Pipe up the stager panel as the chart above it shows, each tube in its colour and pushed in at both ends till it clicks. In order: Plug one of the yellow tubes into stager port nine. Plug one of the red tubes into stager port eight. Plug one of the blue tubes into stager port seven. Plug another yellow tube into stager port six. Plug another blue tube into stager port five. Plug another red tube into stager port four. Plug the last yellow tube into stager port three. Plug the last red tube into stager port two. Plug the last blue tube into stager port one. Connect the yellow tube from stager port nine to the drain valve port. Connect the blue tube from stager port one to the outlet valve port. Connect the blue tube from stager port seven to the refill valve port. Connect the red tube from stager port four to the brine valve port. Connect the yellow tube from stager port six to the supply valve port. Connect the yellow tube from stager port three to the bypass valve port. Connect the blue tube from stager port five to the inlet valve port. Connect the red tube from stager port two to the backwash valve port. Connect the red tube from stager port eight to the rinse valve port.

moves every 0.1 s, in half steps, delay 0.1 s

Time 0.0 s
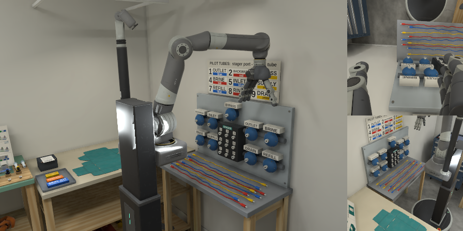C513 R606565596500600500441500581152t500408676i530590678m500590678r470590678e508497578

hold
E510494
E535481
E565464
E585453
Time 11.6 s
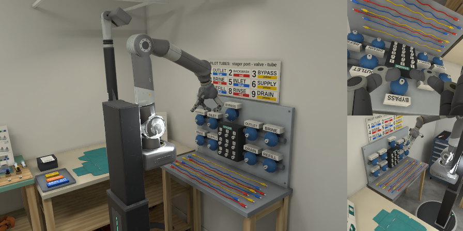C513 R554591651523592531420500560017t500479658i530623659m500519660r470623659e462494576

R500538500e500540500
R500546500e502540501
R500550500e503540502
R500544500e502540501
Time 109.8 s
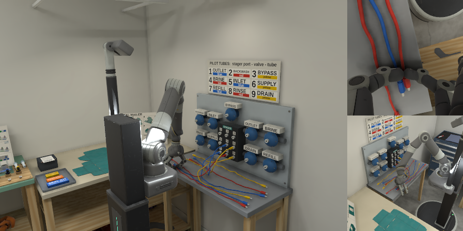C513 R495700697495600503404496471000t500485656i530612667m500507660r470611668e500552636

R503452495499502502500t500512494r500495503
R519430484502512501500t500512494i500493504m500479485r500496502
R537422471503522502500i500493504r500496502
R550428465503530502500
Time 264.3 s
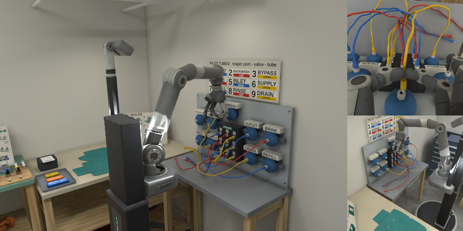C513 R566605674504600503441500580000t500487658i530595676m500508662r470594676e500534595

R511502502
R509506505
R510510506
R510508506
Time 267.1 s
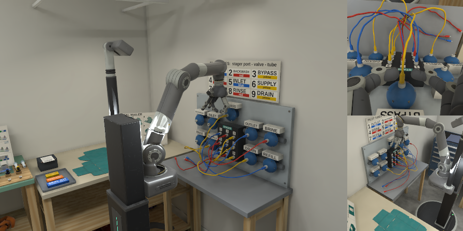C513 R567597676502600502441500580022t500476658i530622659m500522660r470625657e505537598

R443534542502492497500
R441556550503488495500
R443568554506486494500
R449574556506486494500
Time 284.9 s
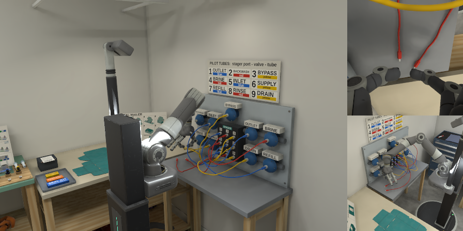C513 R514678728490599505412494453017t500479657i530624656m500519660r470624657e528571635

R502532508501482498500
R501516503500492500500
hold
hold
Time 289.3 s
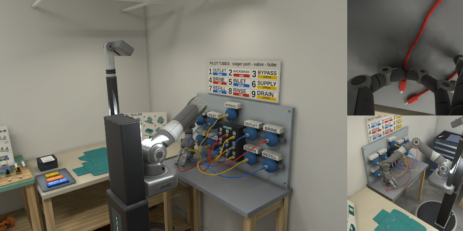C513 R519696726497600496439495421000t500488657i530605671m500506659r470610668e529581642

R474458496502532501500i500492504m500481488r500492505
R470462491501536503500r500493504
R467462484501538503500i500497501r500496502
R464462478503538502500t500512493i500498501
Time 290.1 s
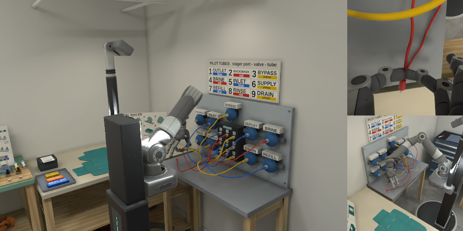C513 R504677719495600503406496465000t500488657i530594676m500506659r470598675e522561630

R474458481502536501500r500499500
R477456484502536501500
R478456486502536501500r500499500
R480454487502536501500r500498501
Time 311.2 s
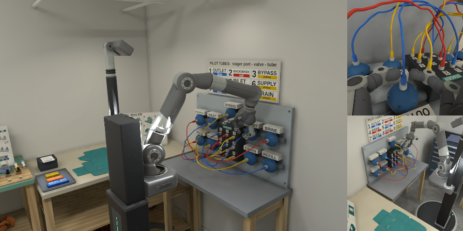C513 R596627641486594532445466576015t500480658i530625657m500518660r470624657e513540593

R497518508
R497514505
R499506502
hold
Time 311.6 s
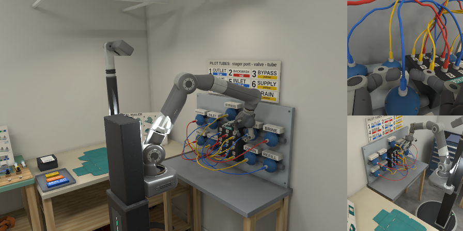C513 R595631643486594532445466576015t500480658i530625657m500518660r470624657e514540594

hold
hold
R501500498t500505500m500495500
hold
R503500499m500495500
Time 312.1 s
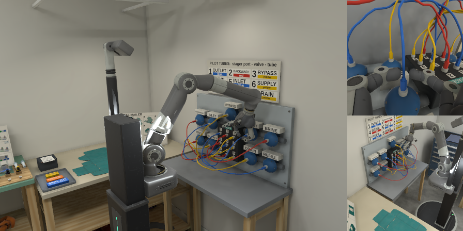C513 R595630643486594532445466576012t500481658i530625657m500517660r470624657e514540593

Rt500504500m500495500
R500500500t500503500m500495500
Rt500503500m500495500
Rt500504500m500495500
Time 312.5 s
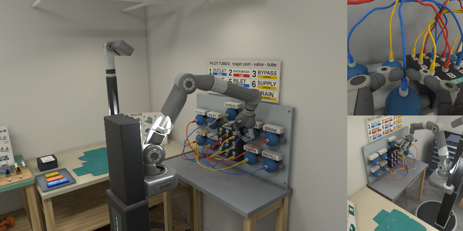C513 R596630643486594532445466576002t500485658i530625657m500511661r470624657e514540593

Rt500504500m500494500
Rt500502499m500494499
Rt500503497i500499501m500494496r500499500
Rt500509494i500494505m500486491r500496504
Rt500514491i500493506m500479485r500493506
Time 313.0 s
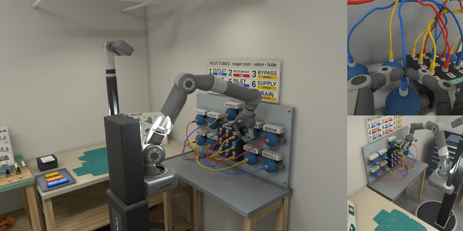C513 R596630643486594532445466576000t500486659i530625657m500509662r470624657e514540593

Rt500515491i500492506m500478485r500492506
Ri500492506r500492506
Ri500492506r500492506
Ri500492505r500492505
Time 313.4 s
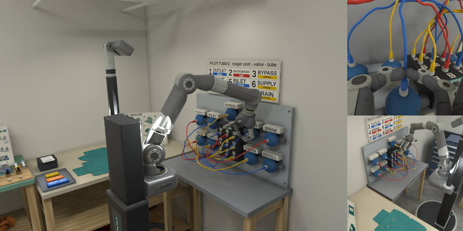C513 R596631643486594532445466576000t500488658i530616664m500508661r470615664e514540594

R500500500i500492505r500492505
R503500502i500492505r500492505
R509500505i500492505r500492505
R511500509i500492505r500492505
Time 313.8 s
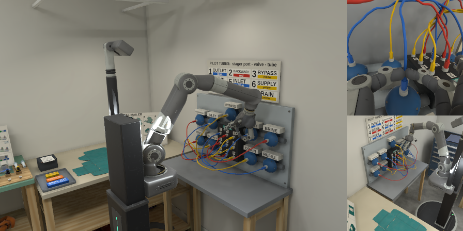C513 R596631643486594532445466576000t500488658i530606671m500508661r470606671e515541594

R514500511i500491504r500493504
R514500511r500495502
R516500512i500495502
Rr500498501
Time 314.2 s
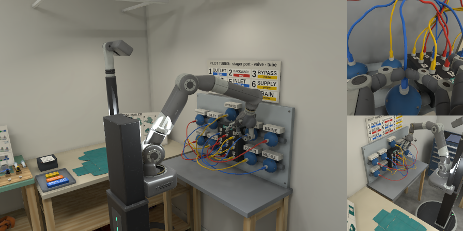C513 R597630644486594532445466576000t500488658i530596675m500508661r470597675e516542594

Rr500498501
hold
hold
R507500507
R502500504
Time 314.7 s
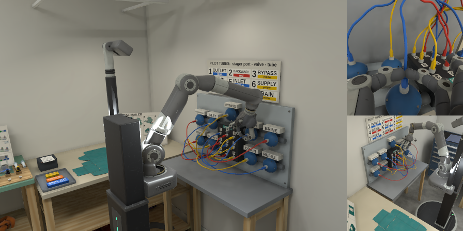C513 R597630644486594532445466576000t500488658i530595676m500508661r470595676e516542594

R501500503
R501502503
hold
hold
hold
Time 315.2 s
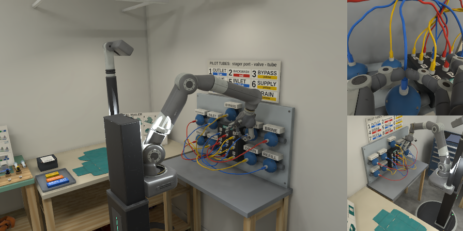C513 R596630643486594532445466576000t500488658i530595676m500508661r470595676e515541594

R497500501
R493500496
R495500497
hold
hold
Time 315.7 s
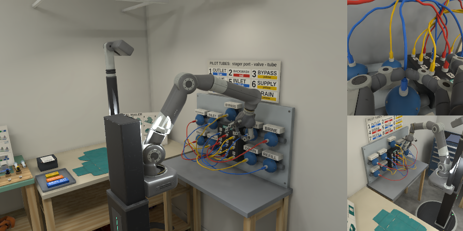C513 R596630643486594532444466576000t500488658i530595676m500508661r470595676e514540593

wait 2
R503502502
R507502507
R511500509
R513500510
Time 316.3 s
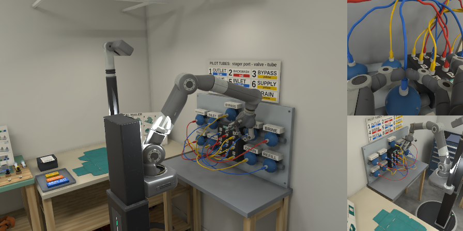C513 R596630643486594532445466576000t500488658i530595676m500508661r470595676e515541594

R514500511
R516500512
hold
hold
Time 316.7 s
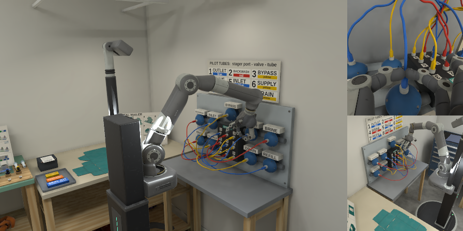C513 R597630644486594532445466576000t500488658i530595676m500508661r470595676e516542594

R502500504t500513492
R492500497t500508494i500508496m500486489r500507496
R497500498t500499498i500517491m500499496r500517491
R500502500t500493500i500525484m500508498r500522486
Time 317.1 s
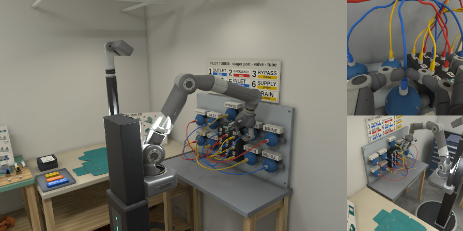C513 R596630643486594532445466576000t500487657i530601673m500510661r470601673e514540593

Rt500492501m500509499r500520486
Rt500492501i500514490m500509500r500514489
Rt500495500m500505500r500510492
Rt500498500i500505496m500501500
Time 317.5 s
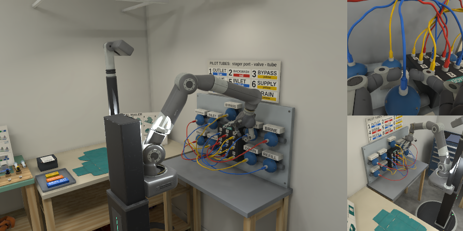C513 R596631643486594532445466576015t500480658i530622659m500518660r470621660e514540594

hold
Rt500501500
R499490494t500497500i500503497m500503500
R498470485
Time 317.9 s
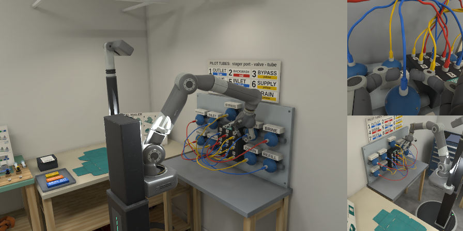C513 R596630643486594532445466576016t500479658i530622659m500518660r470625657e514541594

R494456475
R487454471501500498500
R473466471502502497500
R453484469504504493500
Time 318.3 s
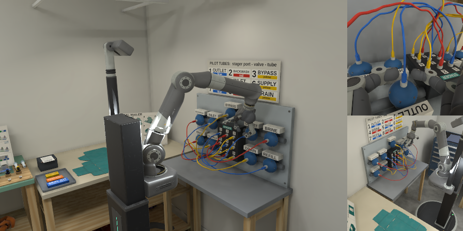C513 R593621637488594533445466576022t500476658i530622659m500522660r470625657e507537590

R438498467509504489500
R429504463510504487500
R434506466509506489500
R449506476505504491500
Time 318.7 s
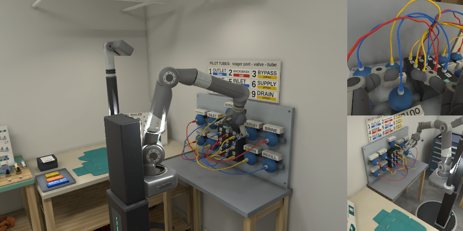C513 R579621629498591540445466576022t500476658i530622659m500522660r470625657e487530584

R471504487502502497500
R490502494
hold
R500500500500500500500
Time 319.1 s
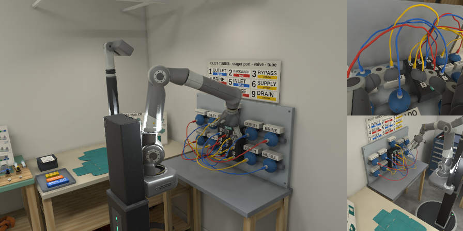C513 R575622627500591541445466576022t500476658i530622659m500522660r470625657e482529583

hold
hold
hold
hold
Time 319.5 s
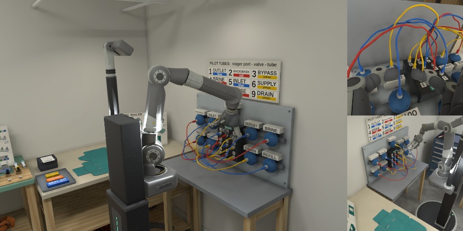C513 R575622627501591541445466576022t500476658i530622659m500522660r470625657e482529583

hold
hold
hold
hold
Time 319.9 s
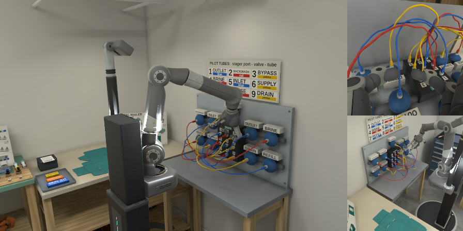C513 R575622627501591541445466576022t500476658i530622659m500522660r470625657e482529583

hold
hold
hold
hold
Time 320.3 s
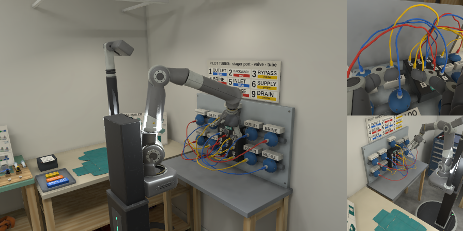C513 R575622627501591541445466576022t500476658i530622659m500522660r470625657e482529583

done
